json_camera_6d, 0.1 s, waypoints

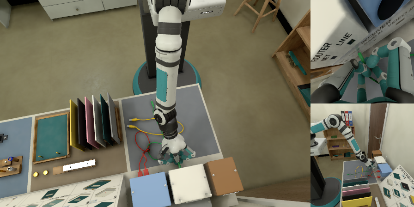R 102 259 848, 26 88 41, -3 -42 91, 16, tips 0 21 117, 26 -8 108, 9 9 148, -11 9 148, -26 -9 108. Base. Camera 927, -4 -40 -91
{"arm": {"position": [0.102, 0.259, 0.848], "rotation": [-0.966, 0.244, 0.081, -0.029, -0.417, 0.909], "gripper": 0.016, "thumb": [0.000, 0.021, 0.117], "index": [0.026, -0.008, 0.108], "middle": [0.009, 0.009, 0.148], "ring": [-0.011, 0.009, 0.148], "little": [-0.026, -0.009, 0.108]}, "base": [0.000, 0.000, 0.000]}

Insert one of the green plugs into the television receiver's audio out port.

{"arm": {"position": [0.103, 0.263, 0.846], "rotation": [-0.966, 0.243, 0.083, -0.025, -0.413, 0.910], "gripper": 0.001, "thumb": [0.000, 0.021, 0.118], "index": [0.026, -0.008, 0.109], "middle": [0.001, 0.005, 0.144], "ring": [-0.004, 0.006, 0.145], "little": [-0.026, -0.009, 0.108]}, "base": [0.000, 0.001, 0.000]}
